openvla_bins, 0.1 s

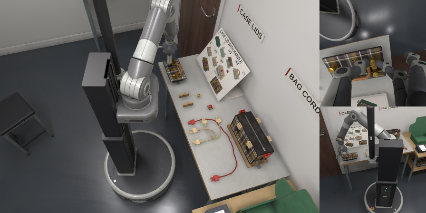R 67 -337 1730, 0 54 84, -1 -84 54, 13, tips 0 -20 176, 30 95 176, 0 17 178, -30 95 176. Base. Camera 2164, -1 -54 -84

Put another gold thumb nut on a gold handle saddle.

128 128 128 128 149 160 0 128 128 128 128 128 128 128 128 128 128 128 128 128 128 128
